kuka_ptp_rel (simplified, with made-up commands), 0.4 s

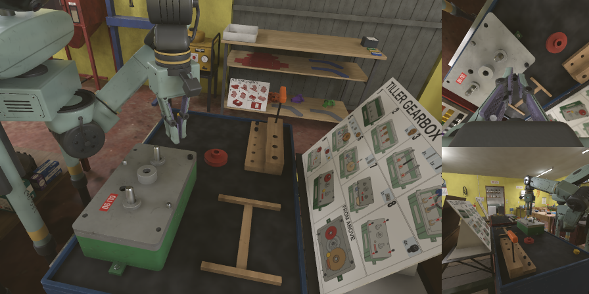R joints -40 124 53 106 45 110 -25, 515 -166 175, 1 0 -100, 87 49 1, 9. Torso joints 600. Base. Camera 558 -651 480, 9 81 -58, 100 -7 6

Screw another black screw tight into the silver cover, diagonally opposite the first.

PTP_REL {A1 14.73, A2 0.41, A3 -1.45, A4 1.17, A5 -1.71, A6 0.25, A7 -51.41}
GRIP(0.0)
